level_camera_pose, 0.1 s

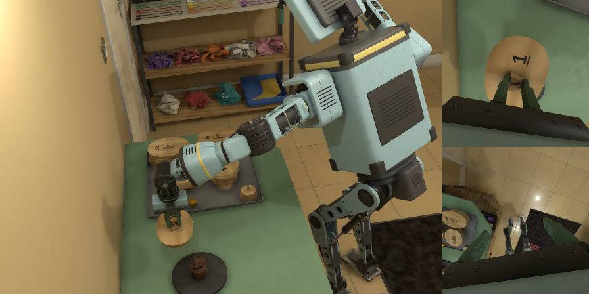R 236 933 2088, 0 100 0, 79 0 61, 110. L -254 1238 1196, 0 100 0, 99 0 16, 25. Base. Camera 1395, -5 61 79, 100 8 0
R559733772500600500579500561110 L437810549500600500599500516025 B500500500

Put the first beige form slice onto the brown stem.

L437815538500600500600500505000
